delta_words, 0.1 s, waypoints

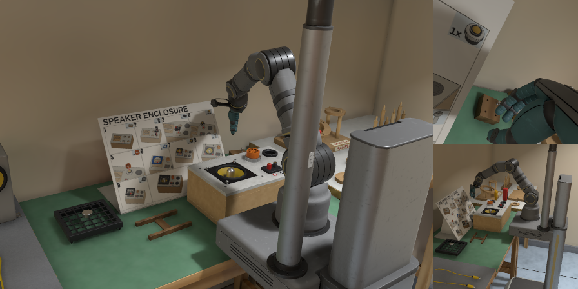R 86 561 1500, 0 100 -1, 11 1 99, 20, tips 13 23 105, 20 55 106, 6 55 106. Base. Camera 729, 2 38 92, 100 -5 0

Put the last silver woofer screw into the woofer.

R right 30 down 40 away 90 ccw 7 open 1t499500500i500500500m500500500
